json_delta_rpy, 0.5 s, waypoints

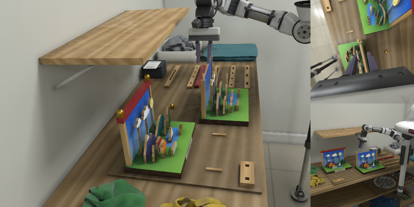R 638 311 257, 1 26 -97, 100 3 1, 29. Base. Camera 465 1376 635, 30 -84 -45, -95 -29 -9

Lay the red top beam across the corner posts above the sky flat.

{"arm": {"position": {"x": 14.7, "y": -197.2, "z": -1.9}, "rotation": {"roll": -5.9, "pitch": -3.1, "yaw": -0.2}}}
